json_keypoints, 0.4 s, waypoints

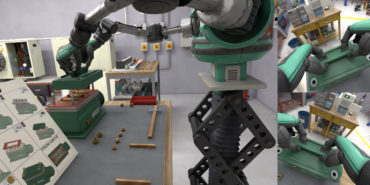R 590 27 260, 4 35 -93, 100 -1 3, 7, tips 15 36 124, 24 59 125, 7 59 125, -10 42 56, -22 41 51. L 592 116 258, 3 -36 -93, -100 1 -3, 7, tips 15 -35 124, 24 -57 126, 6 -57 125, -10 -43 56, -22 -42 51. Base. Camera 213 852 374, 16 -95 -27, -99 -15 -6
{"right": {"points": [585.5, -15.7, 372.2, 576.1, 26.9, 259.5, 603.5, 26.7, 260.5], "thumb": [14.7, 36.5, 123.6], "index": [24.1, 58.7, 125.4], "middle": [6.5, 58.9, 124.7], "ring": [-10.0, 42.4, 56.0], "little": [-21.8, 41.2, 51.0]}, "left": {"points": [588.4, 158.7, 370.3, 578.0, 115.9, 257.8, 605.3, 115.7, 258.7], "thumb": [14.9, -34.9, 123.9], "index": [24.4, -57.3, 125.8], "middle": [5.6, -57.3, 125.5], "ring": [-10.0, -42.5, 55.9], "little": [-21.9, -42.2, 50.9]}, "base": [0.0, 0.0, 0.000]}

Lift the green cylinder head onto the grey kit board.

{"right": {"points": [458.9, -78.7, 364.8, 453.5, -36.0, 252.4, 473.5, -36.1, 253.1], "thumb": [22.0, 79.0, 96.7], "index": [18.9, 34.1, 113.0], "middle": [4.6, 37.7, 111.9], "ring": [-10.5, 41.9, 56.4], "little": [-21.3, 40.9, 51.4]}, "left": {"points": [461.7, 98.8, 363.5, 455.3, 56.1, 251.0, 475.2, 55.9, 251.7], "thumb": [21.8, -78.7, 97.3], "index": [18.8, -33.0, 113.1], "middle": [4.8, -34.0, 110.9], "ring": [-10.5, -42.0, 56.4], "little": [-21.5, -42.2, 50.9]}, "base": [0.1, -0.1, 0.000]}
